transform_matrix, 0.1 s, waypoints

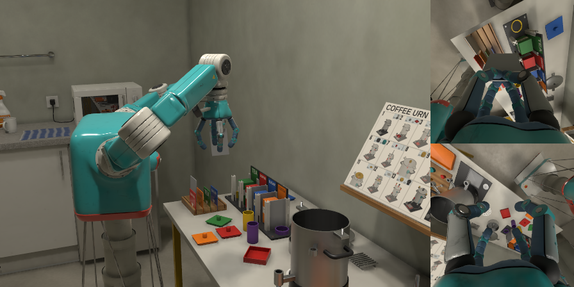R 313 -392 478, 0 0 -100, 0 100 0, 60, tips 0 -37 123, 36 0 123, 0 36 123, -36 0 123. L 449 364 350, 5 -2 -100, 85 53 3, 1, tips 0 7 121, 8 0 122, 0 -7 123, -7 0 122. Base. Camera 104 -1593 784, 16 96 -24, 98 -17 -2
right matrix: -1.000 0.000 0.004 0.313 0.000 1.000 0.001 -0.392 -0.004 0.001 -1.000 0.478; gripper: 0.060; thumb: 0.000 -0.037 0.123; index: 0.036 0.000 0.123; middle: 0.000 0.036 0.123; ring: -0.036 0.000 0.123
left matrix: -0.531 0.846 0.053 0.449 0.846 0.533 -0.021 0.364 -0.046 0.033 -0.998 0.350; gripper: 0.001; thumb: 0.000 0.007 0.121; index: 0.008 0.000 0.122; middle: 0.000 -0.007 0.123; ring: -0.007 0.000 0.122
base: 0.000 0.000 0.000

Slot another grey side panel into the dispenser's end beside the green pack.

right matrix: -1.000 0.000 -0.001 0.313 0.000 1.000 0.000 -0.392 0.001 0.000 -1.000 0.478; thumb: 0.000 -0.037 0.124; index: 0.037 0.000 0.123; middle: 0.000 0.037 0.123
left matrix: -0.753 0.654 0.080 0.511 0.656 0.755 0.004 0.359 -0.057 0.055 -0.997 0.301; gripper: 0.000; thumb: 0.000 -0.016 0.103; index: -0.026 0.000 0.091; middle: 0.000 0.027 0.089; ring: 0.027 0.000 0.091
